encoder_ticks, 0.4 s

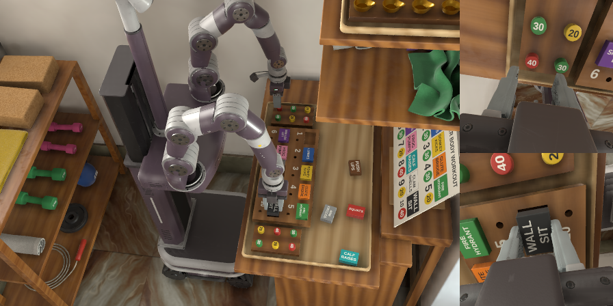R joints -3 13 41 111 -17 17 110, 346 -191 835, -1 -9 -100, -100 0 1, 39. L joints 15 7 34 122 1 17 -16, 312 256 873, -1 -1 -100, 0 -100 1, 47. Torso joints 667. Base. Camera 514 -1093 2443, -18 56 -81, 98 17 -10
2010,2190,2520,3308,1855,2240,3295,39,2222,2127,2430,3441,2061,2245,1860,47,667,0,0,2048

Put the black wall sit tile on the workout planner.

2009,2195,2523,3302,1849,2238,3300,29,2222,2127,2430,3442,2062,2245,1860,47,667,0,0,2048
